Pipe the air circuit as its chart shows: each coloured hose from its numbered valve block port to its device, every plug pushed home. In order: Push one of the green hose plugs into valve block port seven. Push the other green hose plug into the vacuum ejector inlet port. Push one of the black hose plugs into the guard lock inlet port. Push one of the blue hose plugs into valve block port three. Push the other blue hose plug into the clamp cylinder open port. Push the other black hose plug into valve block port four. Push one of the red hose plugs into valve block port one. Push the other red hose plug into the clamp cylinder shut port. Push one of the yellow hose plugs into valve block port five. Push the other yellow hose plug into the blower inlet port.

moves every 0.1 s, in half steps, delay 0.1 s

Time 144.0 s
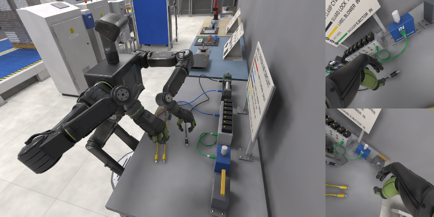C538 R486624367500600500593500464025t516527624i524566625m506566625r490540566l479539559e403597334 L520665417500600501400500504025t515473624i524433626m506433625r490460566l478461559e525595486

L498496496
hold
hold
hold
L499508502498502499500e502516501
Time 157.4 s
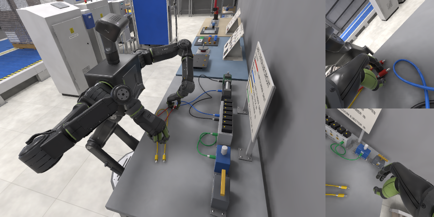C538 R486624368500600500593500464025t516527624i524566625m506566625r490540566l479539559e403598334 L508681490501600500586499450024t515473624i524434625m506434625r490460566l478460560e528597538

hold
hold
Lm500498501
hold
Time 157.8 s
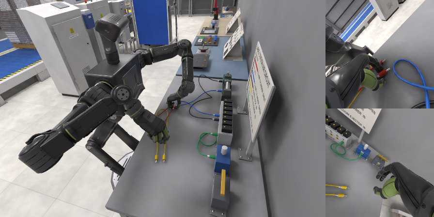C538 R486624367500600500593500464025t516527624i524566625m506566625r490540566l479539559e403598334 L508681490500600500586500450024t515473624i524434625m506435625r490460566l478460560e528597538

hold
hold
L497500505498498499500t500496501i500505500m500505500
L496500507
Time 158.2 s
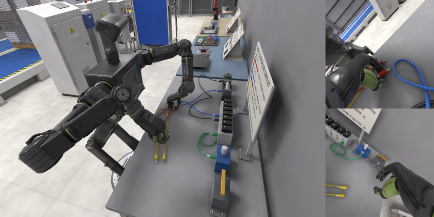C538 R486625367500600500593500464025t516527624i524566625m506566625r490540566l479539559e403598334 L508681490500600500587500450024t515473624i524434626m506434625r490460566l478460560e528597538

Lt500496500i500506500m500505500
L498498503t500494500i500506500m500505500
Lt500494500i500506500m500505500
Lt500499499i500502499m500501499
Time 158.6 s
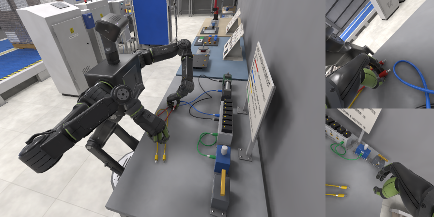C538 R486624368500600500593500464025t516527624i524566625m506566625r490540566l479539559e403598334 L507681490501600499587499451013t515469625i524441626m506440626r490460566l478460560e528597539

Lt501490497i499505498m500504498r500500499l500500499
L499500502t502481493i498508497m499508496r500500497l500500497
Lt503476491i498510496m499511495l501500497
L499498502i498511496r500500497
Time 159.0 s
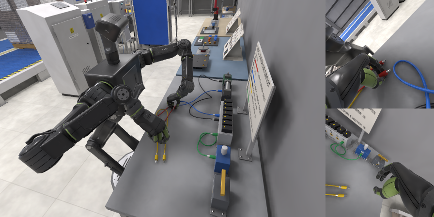C538 R486625368500600500593500464025t516527624i524566625m506566625r490540566l479539559e403598334 L507682490501600499587499451011t515467624i524441626m506441625r490460564l478460558e528597539

L499488502i498512496m500512495r500500497l501499498
L502474501500502500500l501500498
L506448502500506500500t502481493i498511496m499510495r500500497l500500498
L513424501500512500500i498510496l500500498
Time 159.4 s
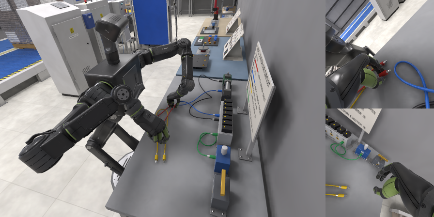C538 R486624368500600500593500464025t516527624i524566625m506566625r490540566l479539559e403598334 L508678490501600499586499450010t515467624i524442626m507441626r490460560l479460555e528596540

L530412498500522500500r500499497l500500498
L548410492500530500500t502478492i498511496m500511495l500499498
L566418483500538500500t503477492m500511495l500499498e500454467
L582428476500548500500r499499499e504462453
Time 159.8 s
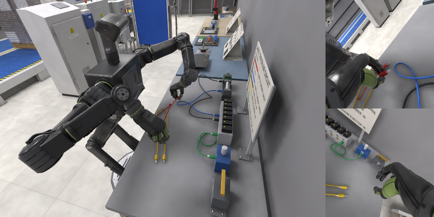C538 R486624368500600500593500464025t516527624i524566625m506566625r490540566l479539559e403598334 L516659489501600499576499435010t515467624i524442625m507441625r490459557l479459552e526587540

L586442474500552500500l500499499e502460444
L583458477501554498500e497456441
L574486481501554498500r500498499e496460440
L563516483501556498500e501484451
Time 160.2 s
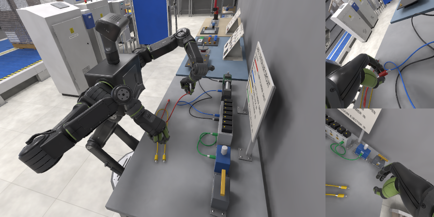C538 R486625367500600500593500464025t516527624i524566625m506566625r490540566l479539559e402598334 L534648484500600499546499411010t515467624i524442626m507441625r490458557l478458551e526578529

L557540485501558498500e508510462
L554556487498560499500e511526472
L552560489498558499500e510528478
L552560489499556497500e510530480
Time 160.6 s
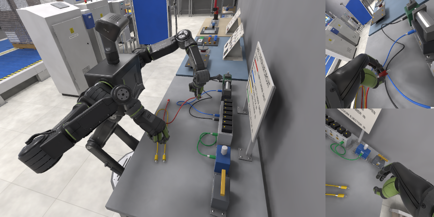C538 R486625367500600500593500464025t516527624i524566625m506566625r490540566l479539559e402597334 L546657480500600499504499400010t515467624i524442626m507441625r490457556l478458551e527578520

L554554487499548497500e511536483
L557548485498538499500e510538485
L558538483498524499500
L555526485
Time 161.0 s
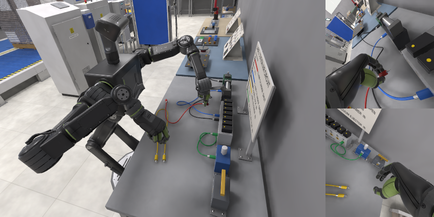C538 R486625368500600500593500464025t516527624i524566625m506566625r490540566l479539559e402598334 L559668476499600500472500404010t515467624i524442626m507441625r490457556l478458551e529586517

L540516490499504497500
L523506493
L510500499
hold
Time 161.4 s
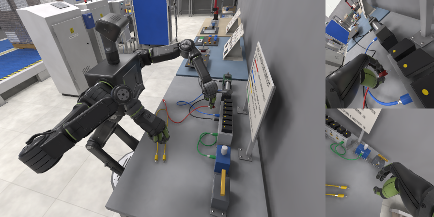C538 R486625367500600500593500464025t516527624i524566625m506566625r490540566l479539559e402598334 L567671474500600500470500405010t515467624i524442626m507441625r490457556l478458551e530590512

hold
hold
hold
L508496498501490503500
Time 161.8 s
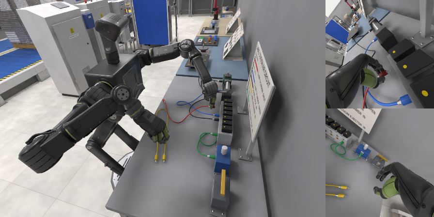C538 R486624368500600500593500464025t516527624i524566625m506566625r490540566l479539559e402598334 L567671474501600499470500405010t515467624i524442626m507441625r490457556l478458551e530590512

L519494496503484507500
L519496496501488506500
L512498496
L508498498500500500500
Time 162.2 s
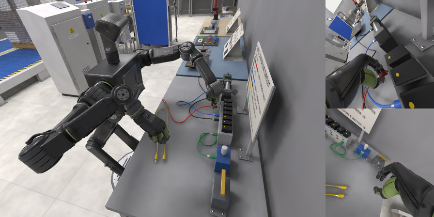C538 R486625367500600500593500464025t516527624i524566625m506566625r490540566l479539559e402598334 L571670473497600500478500402010t515467624i524442626m507441625r490457556l478458551e530592508

L507498500
L507498500
L507498500
L507498500
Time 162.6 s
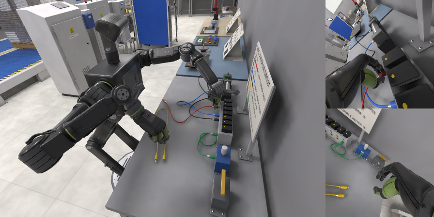C538 R486624368500600500593500464025t516527624i524566625m506566625r490540566l479539559e402598334 L572670472497600501477500403010t515467624i524442626m507441625r490457556l478458551e530593507

L507498500
hold
hold
hold
hold
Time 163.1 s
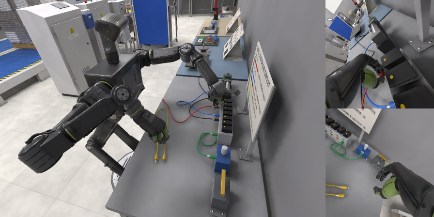C538 R486624368500600500593500464025t516527624i524566625m506566625r490540566l479539559e403597334 L573670472497600501477500403010t514467624i524442626m507441625r490457556l478458551e530594506

hold
L508496498498500496500t505473489i497514495m498514493
L513496494497500493500t507460478i496521490m498521488
L517496492494500491500t508457475i496523489m499522487
L516496494490500494500
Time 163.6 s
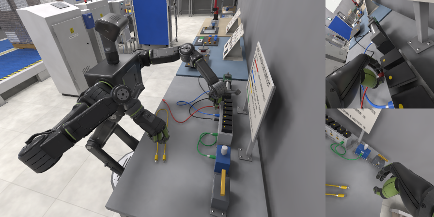C538 R486624368500600500593500464025t516527624i524566625m506566625r490540566l479539559e403597334 L574670471499600500478500403009t513466624i522442626m505441625r490457556l478458551e530594505

L518494495483500496500t510458476i498524488m500523487
L519496493481500497500i497524488
L521496490485500498500t509458475m500523487
L520496487
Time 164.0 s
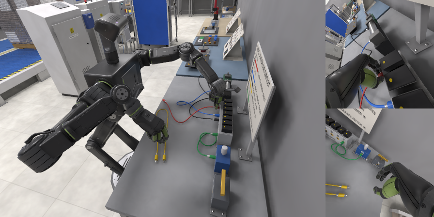C538 R486624368500600500593500464025t516527624i524566625m506566625r490540566l479539559e403597334 L575671471500600490478490403009t512465624i523442626m504441626r490457556l478458551e531593510

L519496481507502493500
L513496480521502490500
L512494481525502487500
L514494485522502488500
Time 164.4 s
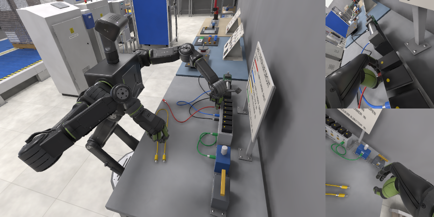C538 R486624368500600500593500464025t516527624i524566625m506566625r490540566l479539559e403597334 L576671471502600498478498402009t512464623i524441626m507439626r490457556l478458551e530594505

L514494493506502494500
L514496500491502499500
L514496500488502500500
hold
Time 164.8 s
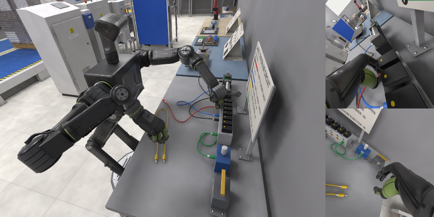C538 R486624368500600500593500464025t516527624i524566625m506566625r490540566l479539559e402597334 L576671471504600504478505402008t511463623i524441626m507439627r490457556l478458551e530595502

hold
hold
L504496500496502500500t505478491i497513495m499513494
L497496505493502503500t500501500i500501500m500501500
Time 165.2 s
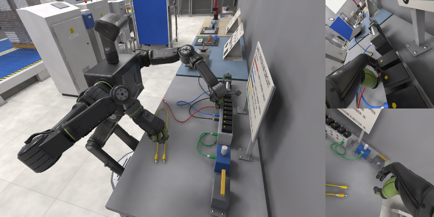C538 R486624368500600500593500464025t516527624i524566625m506566625r490540566l479539559e402597334 L576671471504600503479504402008t511463623i524441626m507439627r490457556l478458551e530595502

L494496506494502506500t499502500i500498500m500498500
L493494507497502505500t499503500i500496500m500496500
L491490506t501506500i500492499m500493499r500501502l500501501
L490482505500504500500t502507501i499494500m499495499r500500504l500500503
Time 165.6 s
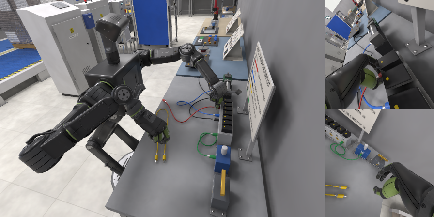C538 R487625367500600500593500464025t516527624i524566625m506566625r490540566l479539559e402597334 L575670471501600499478500403014t511467623i524438626m507437627r490457556l478458551e530593506

L484470506500506500500t503505501i499497500m499498499r500501504l500501504
L476458511500506500500m499501500r500503504l501503504
L460454517500502500500t502500500r500502504l501502505
L445458522502494501500r500501505
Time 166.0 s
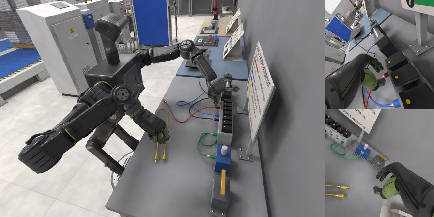C538 R486624367500600500593500464025t516527624i524566625m506566625r490540566l479539559e402598334 L571663473501600500474500403026t514473624i523433626m506433626r490460561l478461556e530586512

L437470528502478501500i500501499m500501499r500499503
L435484532499462502500r500500502l500500501e495482526
L433494533499450502500r500500501
L436498533500444500500
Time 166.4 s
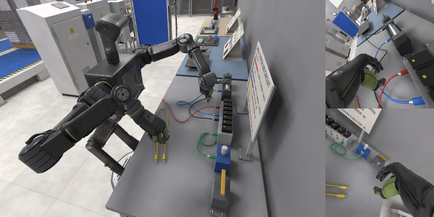C538 R486625368500600500593500464025t516527624i524566625m506566625r490540566l479539559e402598334 L557658478501600499494499400024t515473624i523434625m506434625r490460565l478461559e529582518

L435502534502442501500
L435502534501440503500
L435502534499440502500
L434502536499440502500
